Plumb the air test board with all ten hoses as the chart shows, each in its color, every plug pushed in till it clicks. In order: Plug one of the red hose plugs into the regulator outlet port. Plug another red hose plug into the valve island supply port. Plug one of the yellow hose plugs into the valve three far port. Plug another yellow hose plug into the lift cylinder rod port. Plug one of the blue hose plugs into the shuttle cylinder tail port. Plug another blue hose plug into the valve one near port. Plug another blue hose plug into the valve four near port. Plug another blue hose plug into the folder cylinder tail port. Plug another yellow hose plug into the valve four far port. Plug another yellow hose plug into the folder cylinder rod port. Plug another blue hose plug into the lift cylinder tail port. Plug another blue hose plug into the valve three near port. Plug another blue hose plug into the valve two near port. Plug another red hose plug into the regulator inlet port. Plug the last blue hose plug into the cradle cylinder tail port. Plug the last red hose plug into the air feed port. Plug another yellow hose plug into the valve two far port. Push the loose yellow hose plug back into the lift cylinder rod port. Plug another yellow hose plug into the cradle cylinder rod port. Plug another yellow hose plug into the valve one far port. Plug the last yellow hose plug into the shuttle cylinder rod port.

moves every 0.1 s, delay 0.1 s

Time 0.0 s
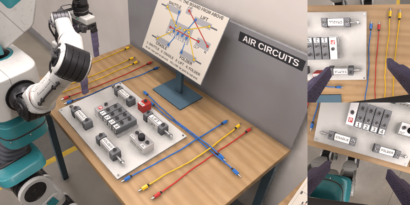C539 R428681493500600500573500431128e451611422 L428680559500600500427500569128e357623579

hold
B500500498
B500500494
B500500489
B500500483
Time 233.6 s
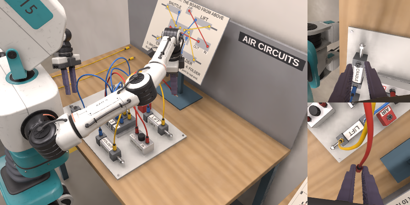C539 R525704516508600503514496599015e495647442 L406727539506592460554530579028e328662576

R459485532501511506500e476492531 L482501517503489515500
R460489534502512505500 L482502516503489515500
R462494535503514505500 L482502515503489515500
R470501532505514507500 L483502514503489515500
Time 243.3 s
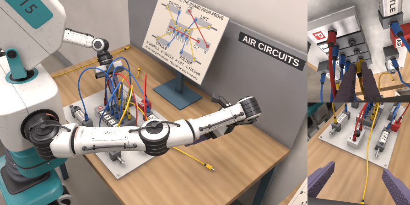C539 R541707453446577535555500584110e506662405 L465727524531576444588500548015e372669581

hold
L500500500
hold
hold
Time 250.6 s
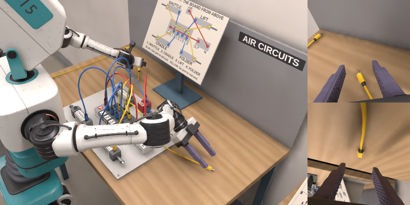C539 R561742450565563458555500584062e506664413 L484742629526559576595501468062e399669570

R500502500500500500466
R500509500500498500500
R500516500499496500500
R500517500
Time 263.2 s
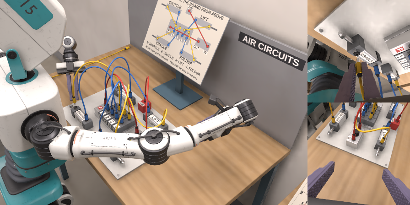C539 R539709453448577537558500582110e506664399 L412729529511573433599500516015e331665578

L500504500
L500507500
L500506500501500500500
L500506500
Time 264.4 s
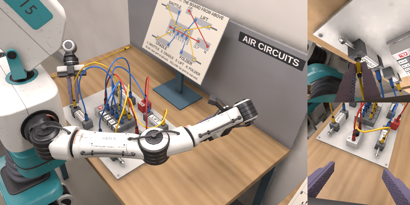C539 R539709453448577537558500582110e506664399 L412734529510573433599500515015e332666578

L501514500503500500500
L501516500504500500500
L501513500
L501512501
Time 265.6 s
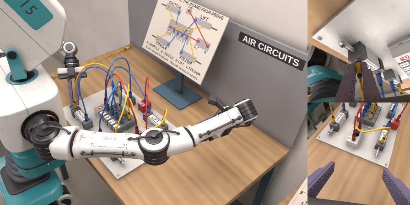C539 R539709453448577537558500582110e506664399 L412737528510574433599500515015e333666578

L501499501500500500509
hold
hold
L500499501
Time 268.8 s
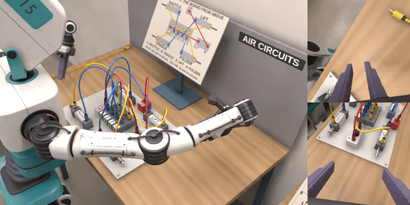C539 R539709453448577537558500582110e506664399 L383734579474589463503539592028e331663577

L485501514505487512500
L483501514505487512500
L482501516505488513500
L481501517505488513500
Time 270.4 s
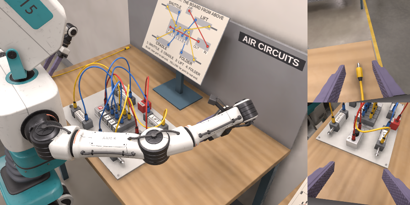C539 R539709453448577537558500582110e506664399 L356743605448574458437500578062e345665581

L500509500500499500466
L501517499500498500500
L501518499
L500515499
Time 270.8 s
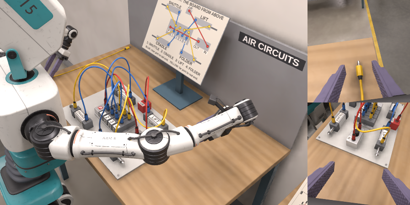C539 R539709453448577537558500582110e506664399 L356747605449574457436500577049e346666581

L500513500
L500512500
L500507500
L500502500
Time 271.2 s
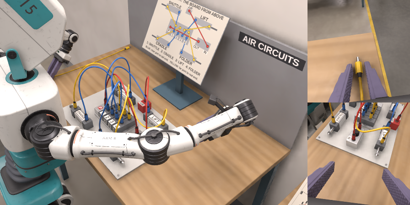C539 R539709453448577537558500582110e506664399 L356753605449574457436500577028e348669582

L500501500500500500473
hold
hold
hold
hold
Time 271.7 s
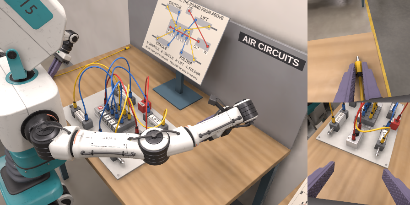C539 R539709453448577537558500582110e506664399 L356753605449574457436500577015e349669582

hold
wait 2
L504488497500502498500
L510476493499504496500
L519477488497507492500e489487498
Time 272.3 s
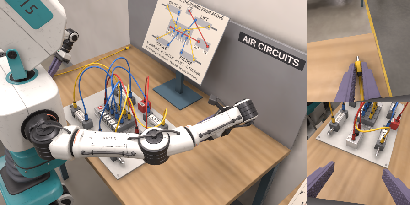C539 R539709453448577537558500582110e506664399 L358749604449575458438501578015e347668582

L527484483495510489500e494489499
L531488481494512487500
L532489481494512487500
L533489481495511487500
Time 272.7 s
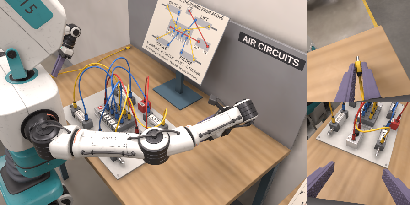C539 R539709453448577537558500582110e506664399 L369742597456581461453516587015e343663581

L535489481495511487500
L536489481494512486500
L538489481494512486500
L539489481495511487500e510494501
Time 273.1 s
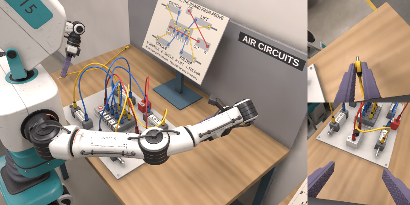C539 R539709453448577537558500582110e506664399 L385737588466585461474531591015e343662581

L539489482495512487500e512493501
L539489482495512487500e513495501
L539489481495512487500e514496501
L539489481495512486500e514496501
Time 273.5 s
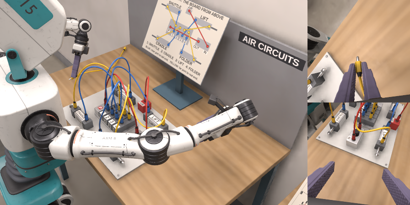C539 R539709453448577537558500582110e506664399 L402732580475588460498541591015e349659581

L540489482495511486500
L539490482495511487500
L538491482495512487500
L537491481495512486500
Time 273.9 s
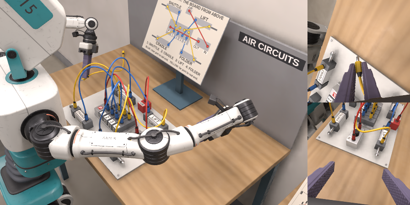C539 R539709453448577537558500582110e506664399 L419728571485589457523545586015e356658582

L536490482495511486500
L535491482495512487500e519500499
L534492482495512487500e518498498
L532492482495512486500
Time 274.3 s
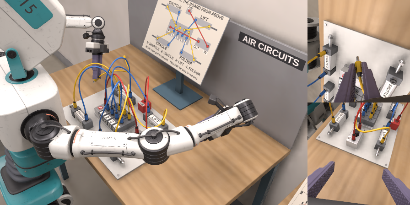C539 R539709453448577537558500582110e506664399 L435724563494587452547545576015e364658581

L530492482495511486500
L527493482495511487500
L525494482495512487500
L523495482495512486500
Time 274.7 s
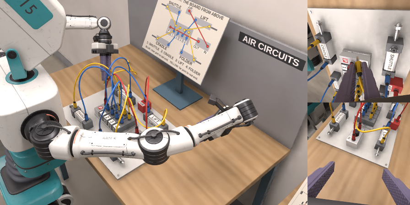C539 R539709453448577537558500582110e506664399 L448720555502584446568538562015e371660581

L521495482495512486500e509504498
Re501497501 L517496483495512487500
L514496483495511487500
L510498482495511486500
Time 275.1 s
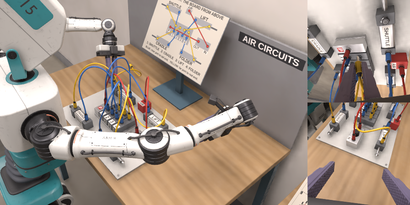C539 R539709453448577537558500582110e506664399 L457718547508578438585527545015e376662580

L506499482495512486500
L503499483495512487500
L501502482495512487500
L501507481495511488500
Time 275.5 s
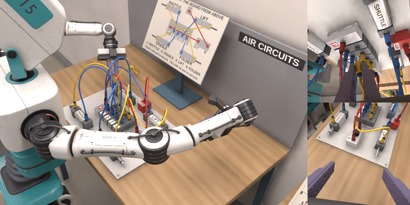C539 R539709453448577537558500582110e506663398 L459718539511571431596511527015e377666580

L501513481496509490500
L501520484497505494500
L501523489
L501515494
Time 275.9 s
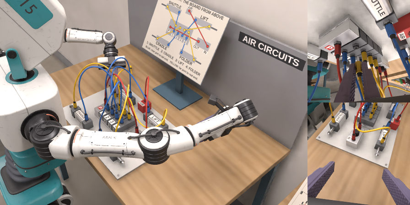C539 R539709453448577537558500582110e506663398 L459725532512566426599500516015e377673580

hold
L500500500501500500500
hold
hold
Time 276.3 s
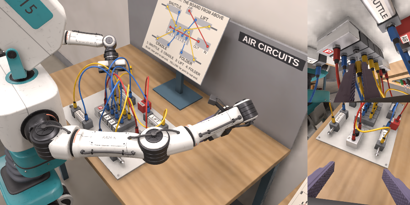C539 R539709453448577537558500582110e506663398 L460727531512566426599500516015e377675579

hold
L500505501
L500509501
L500508500499500500500
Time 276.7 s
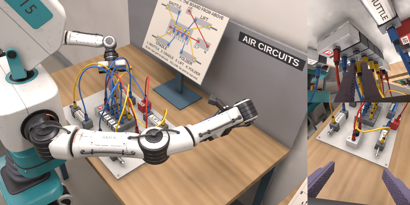C539 R539709453448577537558500582110e506663398 L459729531512566426599500516015e377675579

L500506500
L500507500
L500509500
L500507501e502499500
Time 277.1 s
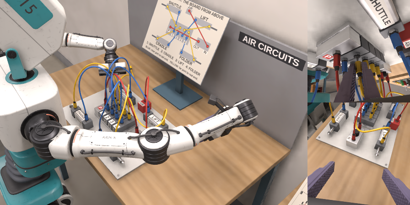C539 R539709453448577537558500582110e506663398 L459732531511565425599500515015e377677579

hold
hold
hold
L501509501502500500500
L501514501503500500500
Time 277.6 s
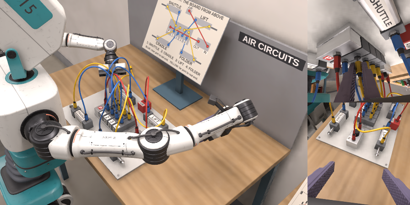C539 R539709453448577537558500582110e506663398 L459732531511565425599500515015e378677579

L501515501504499500500
L501517501
L501517501
L501513501503500501500
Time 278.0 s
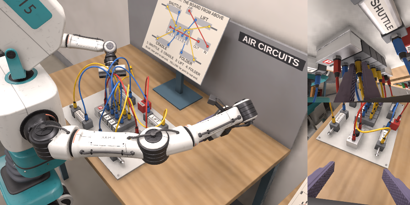C539 R539709453448577537558499582110e506663398 L459735531512566426599500515015e378678579

L501509501
L501506502502499500500
L501503502500499500500
L501500502
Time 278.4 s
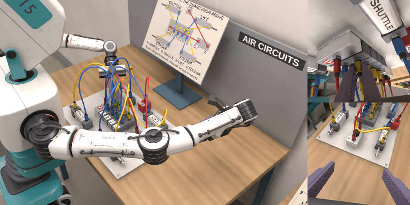C539 R539709453448577537558500582110e506663398 L459735531511566426599500515015e378678579

L501499502500500500500
hold
hold
L501499502500499500510
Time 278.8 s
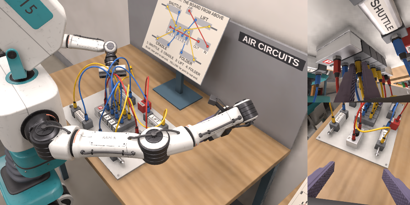C539 R539709453448577537558500582110e506663398 L459735531511566425599500515015e378678579

L501499502500499500509
hold
hold
L500498502
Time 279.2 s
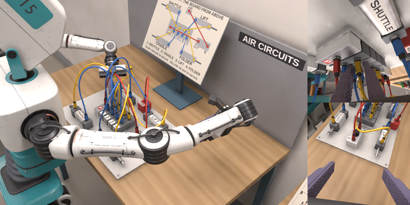C539 R539709453448577537558500582110e506663398 L459734531511566425599501516024e378678579

L499488508
L498477517501500500504e497487502
L501475531506501500500e501481501
L505481541511502500500e509479499
